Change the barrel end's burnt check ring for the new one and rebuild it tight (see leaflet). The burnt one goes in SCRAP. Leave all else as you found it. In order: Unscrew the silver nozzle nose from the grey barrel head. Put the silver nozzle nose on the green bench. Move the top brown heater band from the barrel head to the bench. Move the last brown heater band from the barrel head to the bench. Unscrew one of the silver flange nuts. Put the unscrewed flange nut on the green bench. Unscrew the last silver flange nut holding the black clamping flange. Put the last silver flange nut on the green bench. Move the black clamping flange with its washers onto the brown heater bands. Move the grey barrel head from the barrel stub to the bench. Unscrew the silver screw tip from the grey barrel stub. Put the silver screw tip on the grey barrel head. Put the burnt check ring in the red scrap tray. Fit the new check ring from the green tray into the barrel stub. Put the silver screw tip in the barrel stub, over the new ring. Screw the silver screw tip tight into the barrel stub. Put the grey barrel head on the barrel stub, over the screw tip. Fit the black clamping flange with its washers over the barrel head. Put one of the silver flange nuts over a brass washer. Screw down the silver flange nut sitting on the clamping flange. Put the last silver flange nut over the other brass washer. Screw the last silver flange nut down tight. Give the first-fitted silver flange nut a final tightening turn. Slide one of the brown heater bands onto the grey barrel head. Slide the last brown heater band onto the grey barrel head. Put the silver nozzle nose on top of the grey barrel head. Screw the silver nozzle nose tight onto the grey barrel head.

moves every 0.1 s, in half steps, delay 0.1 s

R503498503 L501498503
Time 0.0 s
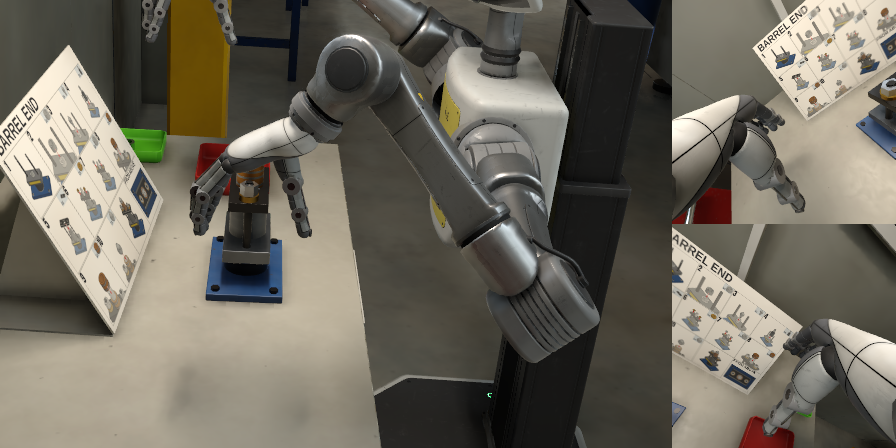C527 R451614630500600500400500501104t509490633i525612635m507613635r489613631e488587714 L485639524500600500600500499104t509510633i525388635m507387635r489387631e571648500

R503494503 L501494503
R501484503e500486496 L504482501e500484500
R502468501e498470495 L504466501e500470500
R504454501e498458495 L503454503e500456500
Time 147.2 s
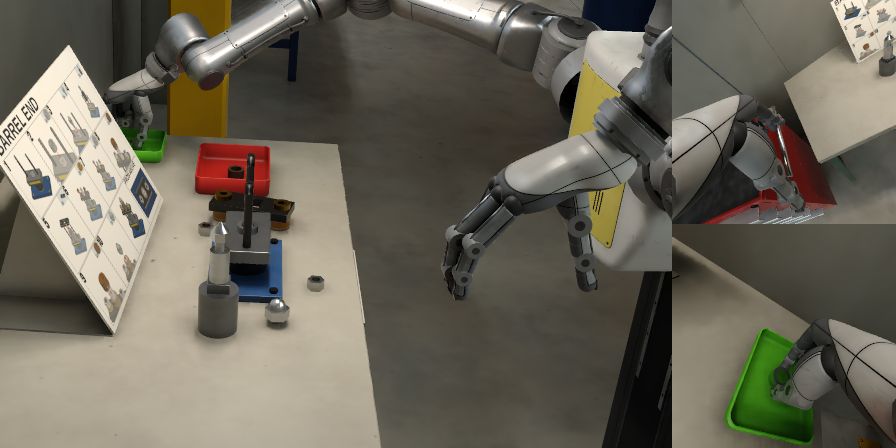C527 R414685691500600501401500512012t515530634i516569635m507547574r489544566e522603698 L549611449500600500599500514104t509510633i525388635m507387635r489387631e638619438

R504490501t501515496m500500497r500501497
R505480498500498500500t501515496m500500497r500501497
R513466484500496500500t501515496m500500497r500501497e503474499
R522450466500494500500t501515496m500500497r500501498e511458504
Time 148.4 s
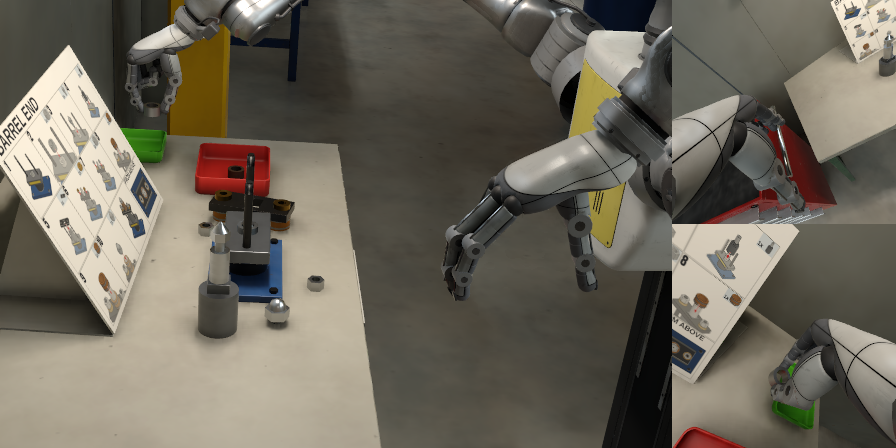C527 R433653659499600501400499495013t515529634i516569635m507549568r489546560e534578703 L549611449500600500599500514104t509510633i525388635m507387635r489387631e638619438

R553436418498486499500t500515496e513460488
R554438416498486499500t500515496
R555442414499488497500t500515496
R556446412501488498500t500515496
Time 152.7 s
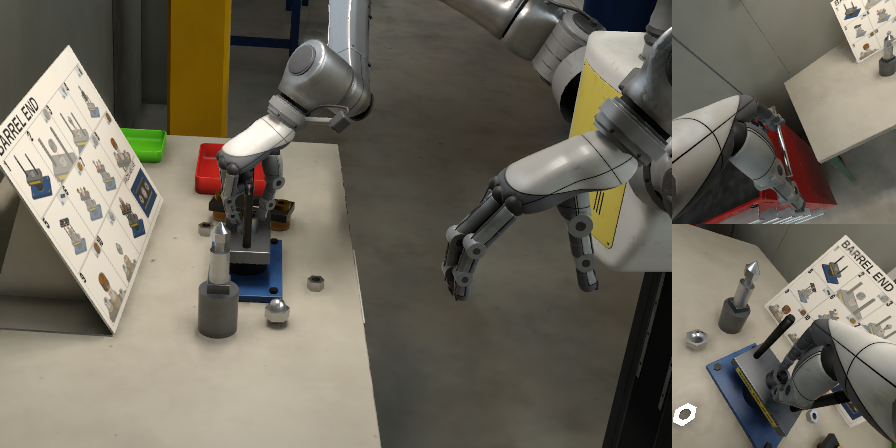C527 R479666583500600501412500452014t515529634i516569635m507549568r489546560e519579675 L549611449500600500599500514104t509510633i525388635m507387635r489387631e638619438

Rt500508498i501493498
Rt500501500i500499500
Rt500499500i500501500
hold
Rt500499500i500501500
Rt500499500i500501500
Rt499495500i500505500m500500501r500500501
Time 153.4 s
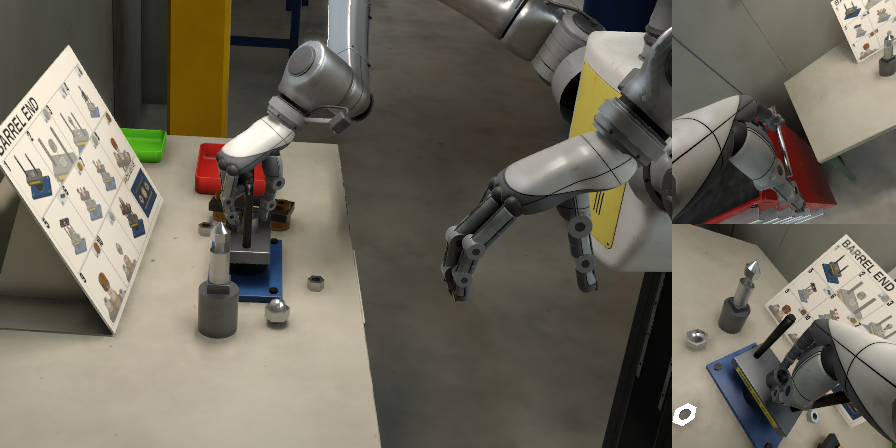C527 R479667583500600501412500452017t515527634i516571636m507549568r489546560e519579675 L549611449500600500599500514104t509510633i525388635m507387635r489387631e638619438

Rt499494500i500507500m500501504r500498505
Rt499496500m500498507r500499506
Rt500499500m500500506r500499506
Rm500499505r500499506
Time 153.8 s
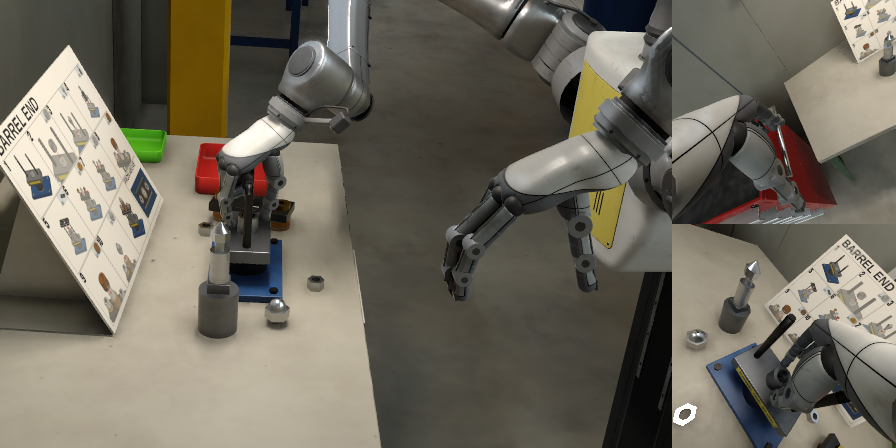C527 R479667583500600501412500452024t514522634i516578636m507548574r489545566e519579675 L549611449500600500599500514104t509510633i525388635m507387635r489387631e638619438

hold
Rm500500502r500499503
Rm500500502r500500502
Rm500500502r500500501
Rm500500502
Rm500500502
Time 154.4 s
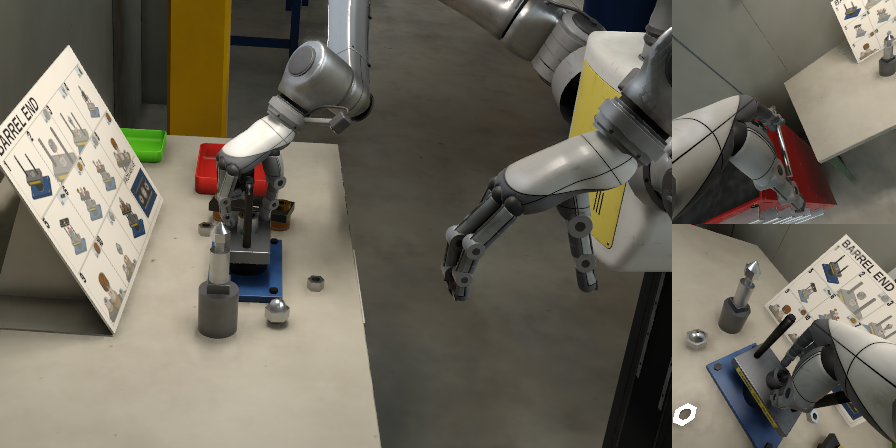C527 R479667583500600501412500452024t514523634i516578636m507548578r489544571e519579675 L549611449500600500599500514104t509510633i525388635m507387635r489387631e638619438

R501488503
R501470503
R503444499t501504500i500496500m500499501e517460496
R501418492500498500500t500505499i500495499e524442492
R499404474500496500500t500502500i500498500e526436478
